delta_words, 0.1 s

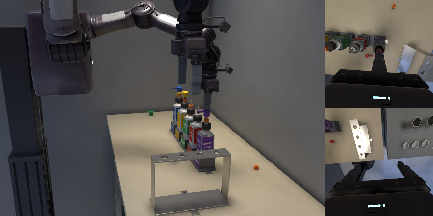R 68 184 807, 0 100 0, 22 0 -98, 110. L 181 370 1222, 0 100 0, 22 0 -98, 0. Base. Camera 634, 0 29 96, 100 -1 0

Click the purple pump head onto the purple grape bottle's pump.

R right 3 down 1 tipaway 0 L left 1 down 15 near 1 tipleft 1 open 1 B500500500
